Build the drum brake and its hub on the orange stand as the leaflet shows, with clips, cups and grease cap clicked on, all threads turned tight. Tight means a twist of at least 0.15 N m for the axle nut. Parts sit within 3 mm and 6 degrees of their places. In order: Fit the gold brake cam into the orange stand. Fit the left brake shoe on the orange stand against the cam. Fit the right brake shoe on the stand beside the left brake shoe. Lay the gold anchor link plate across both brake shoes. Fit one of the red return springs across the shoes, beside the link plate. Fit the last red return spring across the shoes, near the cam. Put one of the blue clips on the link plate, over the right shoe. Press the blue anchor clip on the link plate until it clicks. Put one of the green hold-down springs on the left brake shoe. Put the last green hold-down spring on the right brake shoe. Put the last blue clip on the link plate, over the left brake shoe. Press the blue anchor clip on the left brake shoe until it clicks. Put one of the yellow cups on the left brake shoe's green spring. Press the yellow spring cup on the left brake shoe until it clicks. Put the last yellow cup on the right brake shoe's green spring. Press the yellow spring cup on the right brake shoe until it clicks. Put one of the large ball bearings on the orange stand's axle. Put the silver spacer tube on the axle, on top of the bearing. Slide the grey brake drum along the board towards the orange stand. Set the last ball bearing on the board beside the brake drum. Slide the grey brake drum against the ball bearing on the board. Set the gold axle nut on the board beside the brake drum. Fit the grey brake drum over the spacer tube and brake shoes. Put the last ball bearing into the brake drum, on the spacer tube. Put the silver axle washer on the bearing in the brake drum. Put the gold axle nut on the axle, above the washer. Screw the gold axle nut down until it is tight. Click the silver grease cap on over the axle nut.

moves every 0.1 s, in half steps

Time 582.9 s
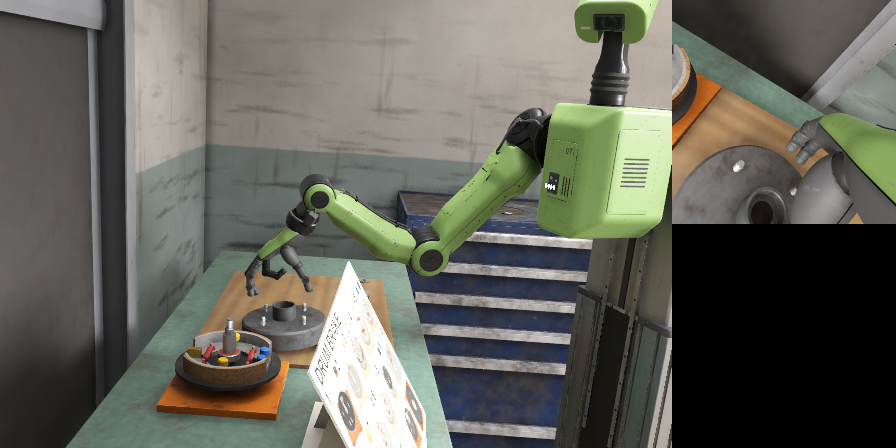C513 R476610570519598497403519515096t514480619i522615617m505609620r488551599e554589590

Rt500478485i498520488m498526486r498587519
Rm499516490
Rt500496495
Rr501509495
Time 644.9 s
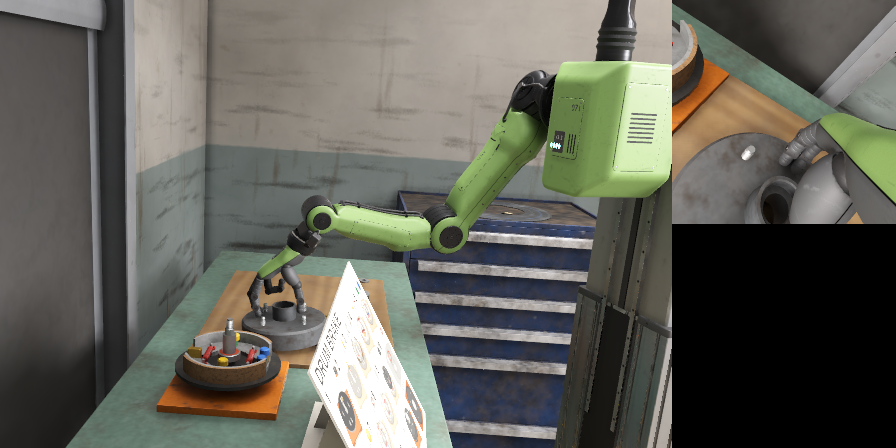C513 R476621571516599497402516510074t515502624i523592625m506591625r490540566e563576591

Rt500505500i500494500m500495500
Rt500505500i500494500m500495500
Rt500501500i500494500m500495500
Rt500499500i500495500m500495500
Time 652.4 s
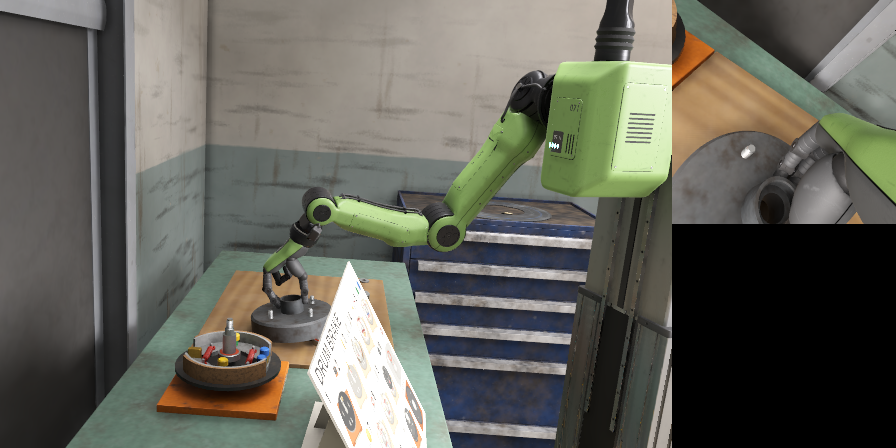C513 R480618580523597503404523513042t518509624i523567626m505565626r490544556e563576595

R504488505499508498500
R503490501497510499500
R502492499497508499500t501540490
R502494499497506499500
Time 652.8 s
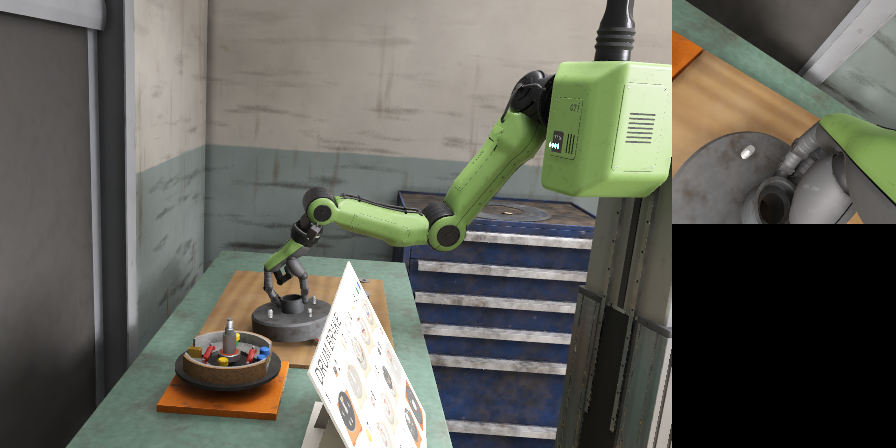C513 R480618581523597500404522519042t517509624i523566626m505565626r490544556e563576596

R504496499497506499500
R503498497497504499500t500540490i498477491
hold
R502498495
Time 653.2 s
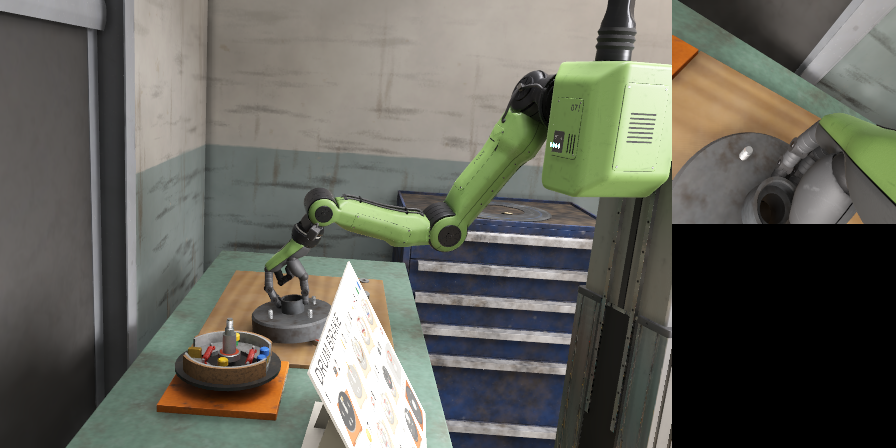C513 R480619581522598499405522521042t517509624i525566626m505565626r490544556e564576596

R500498496
hold
hold
hold
hold
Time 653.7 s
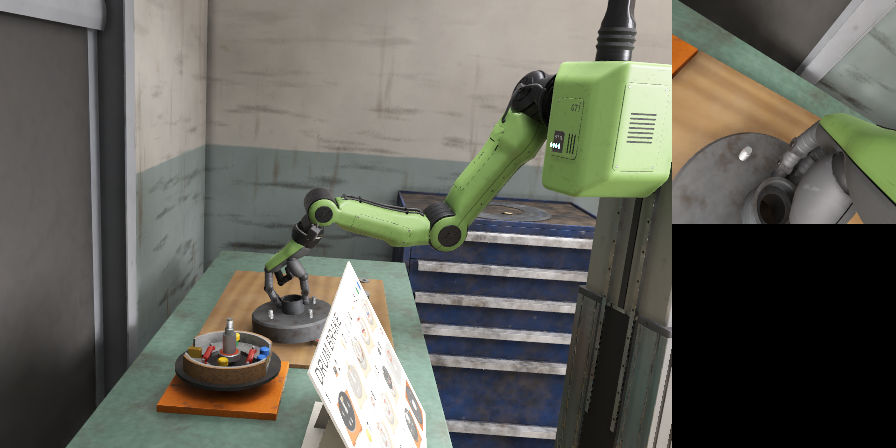C513 R480619581522598499405522521042t517508624i525565626m505565626r490544556e564576596

R502506493500500500500t499522498i498489497m500490496
Rt499500500i500499500m500499500
R502504495499500498500t500499500i500502500m500502500
Rt500498500i500503500m500503500
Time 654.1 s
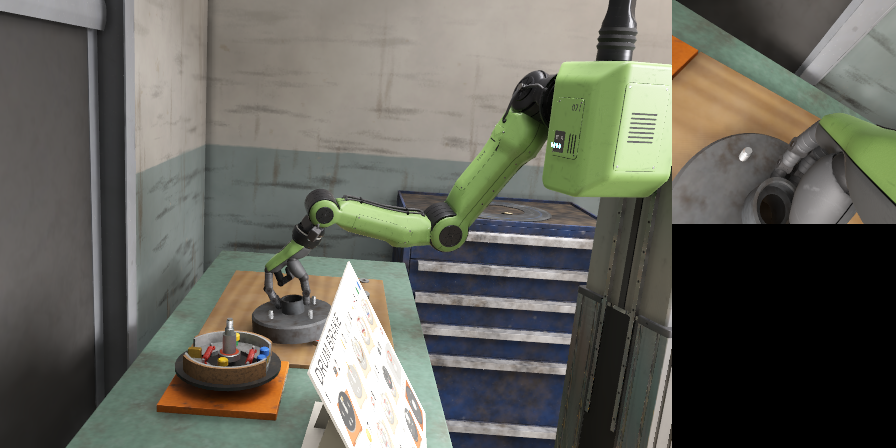C513 R480619581521598498404521521046t517505624i525567626m505566626r490544556e564576596

R502504495t500498500i500504500m500504500
Rt500496500i500512500m500512500r500499502
Rt499492500i499519500m500521500r500499505
Rt499492500i499520500m501521500r500499505
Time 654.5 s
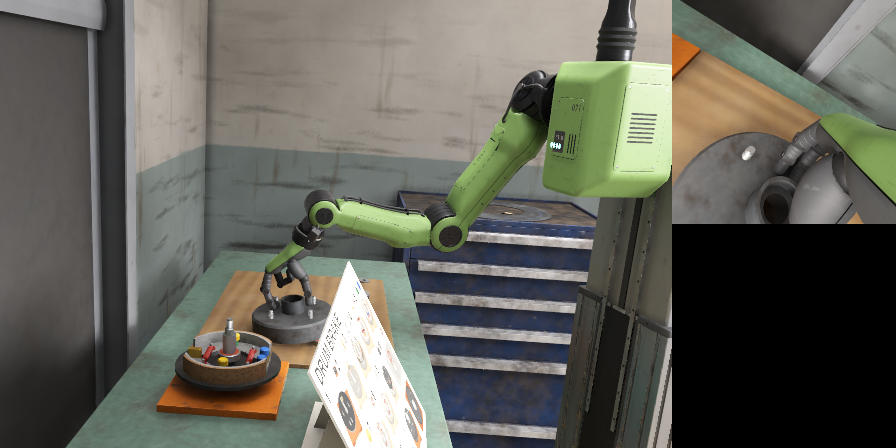C513 R480620580522598498405522520070t516499624i525583626m505583626r490543559e564576596

Rt499498500r500499505
Rt499504500i499505499r500499505
Rt500505500r500498504
Rr500499503
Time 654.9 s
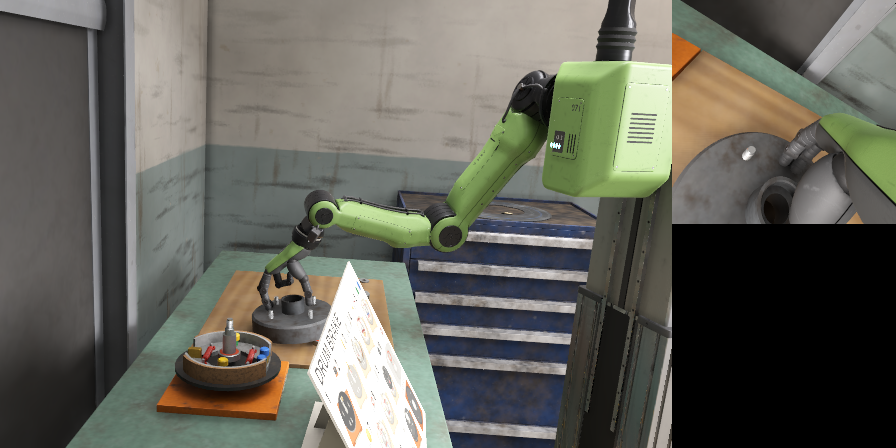C513 R480620580522598498405522520075t515501624i523591625m506592626r490540566e564576596

Rt500502500
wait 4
R501500502
hold
hold
hold
R498474501t500492500i500508500m500508500
R499450503501502502500t500486499i500511501m500515500
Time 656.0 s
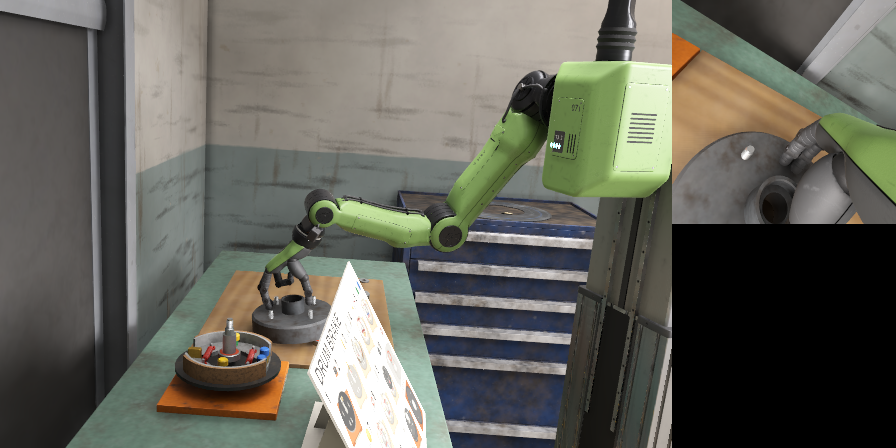C513 R480618580522598499405522521079t515500625i523594625m506594626r490541566e564576596

R500454515503500514500
R503474529504496526500i500505499m500506499
R507494534503490535500i500504499
R513504533504486542500t500499500
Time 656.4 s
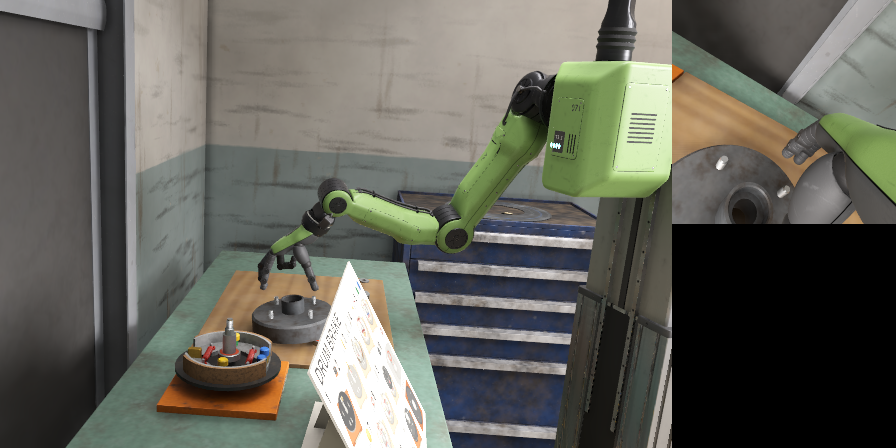C513 R480611586504600501402504518096t515488623i524604624m506606625r490541566e571579603

R521504526502482544500
R527496515502478542500
R536490503499476541500
R543486494498472539500
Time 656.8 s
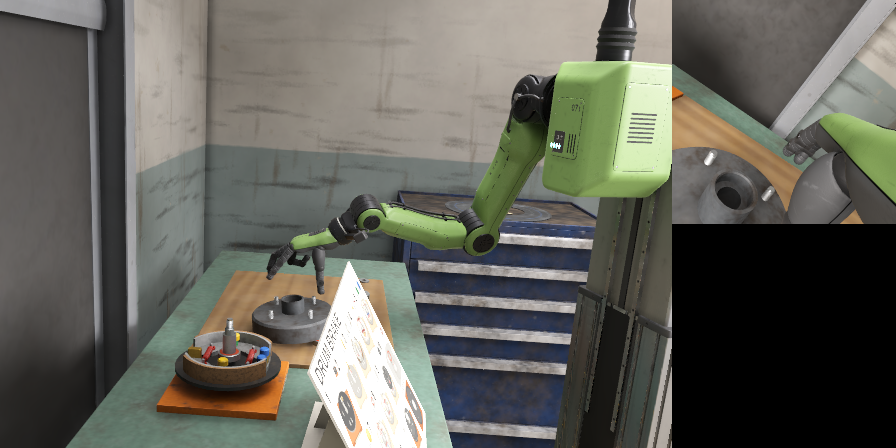C513 R484611589476597501403476504096t515488623i524606624m506606625r490541566e589582617

R550486485495470536500
R553492477494470533500
R548510475493474526500
R534524478495482519500
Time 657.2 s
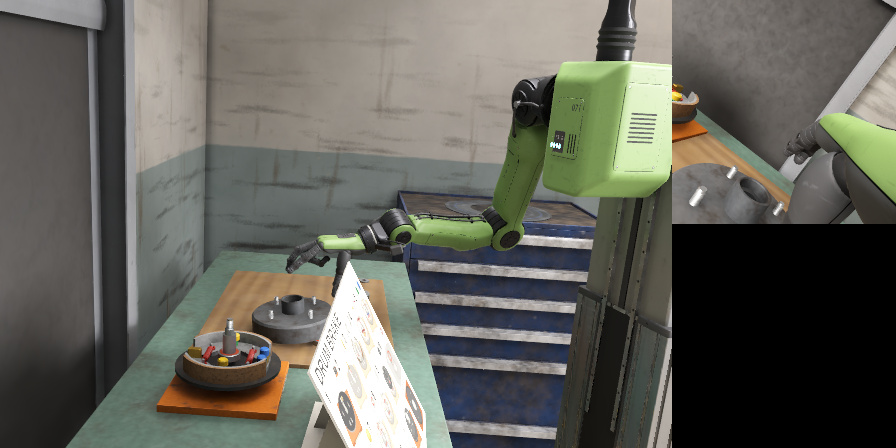C513 R494609585451586489415450484096t515488623i524606624m506606625r490541566e605581626

R519522488497490510500
hold
hold
hold
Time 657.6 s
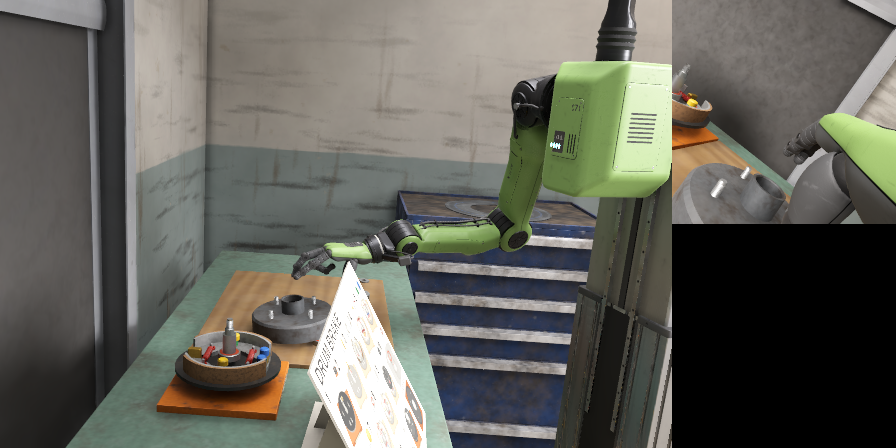C513 R496611583448584485418446481096t515488623i524606624m506606625r490541566e609581625

hold
R499516498
R499534498502500499500
R500538500
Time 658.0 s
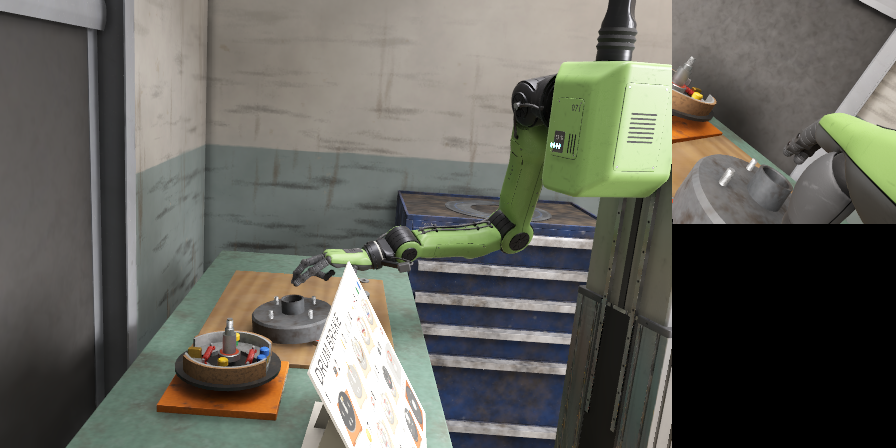C513 R497615583448584486418446481096t515488623i524606624m506606625r490541566e609582623

R500536500503498501500
R502532499
R502526499
R502518499
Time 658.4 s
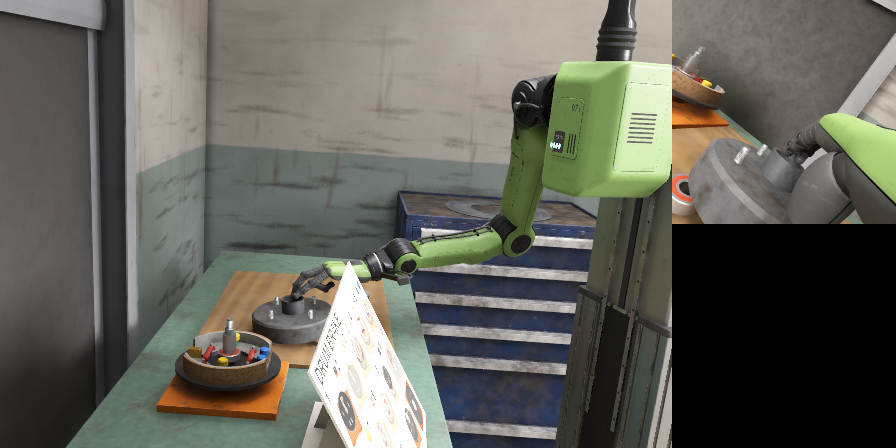C513 R497622583447584486419446479096t515488623i524606624m506606625r490541566e609583621

R500514500
R497510499
R497506497
R495502498
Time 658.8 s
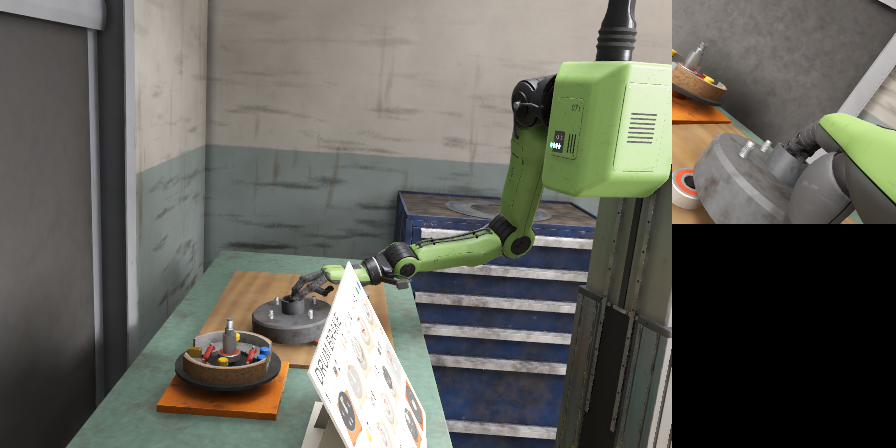C513 R496624583447584486419446480096t515488623i524606624m506606625r490541566e609583619

R495502498
R496500500500500500500
hold
hold
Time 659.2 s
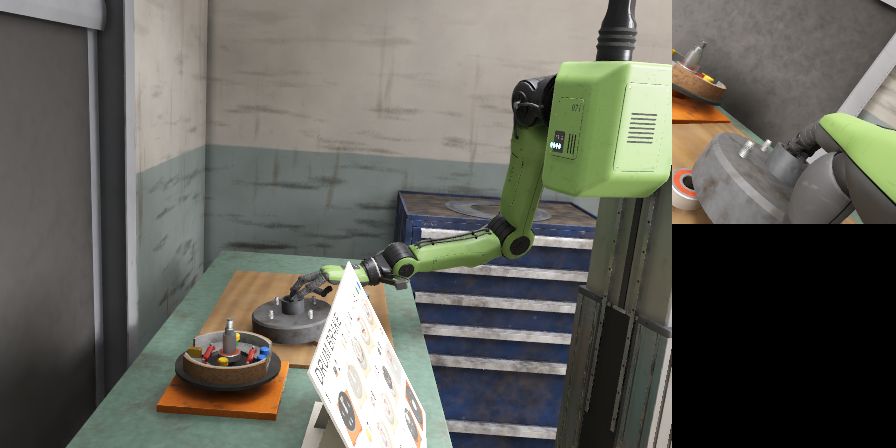C513 R496624583447584487418446480096t515486623i524606624m506606625r490541566e608583619

hold
Rt500502501
Rt500503501i500492501m500495500
Rm500494500
Rt500501500i500493500m500494500
Ri500497500m500494500
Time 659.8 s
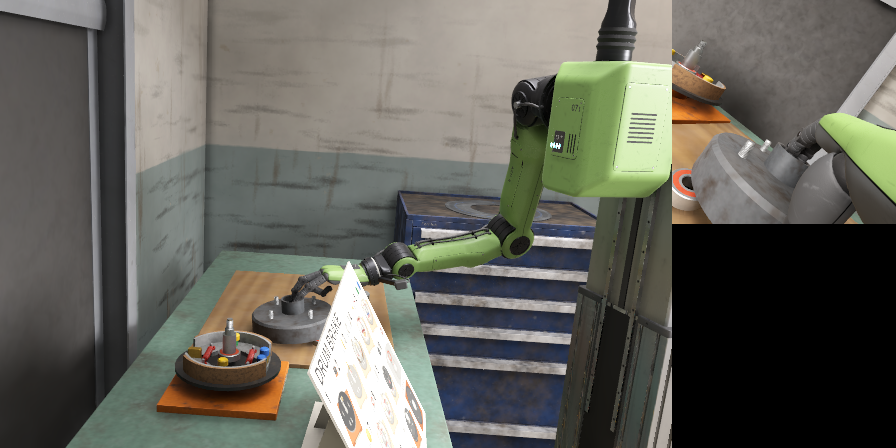C513 R495624583447584487419446480096t516487622i523597625m506600625r490541566e608583619

Ri500500501m500494500
Rm500494501
Rm500494500
Rt500504502i500501500m500499500
Rt500522504i500493501m500494500r500500499
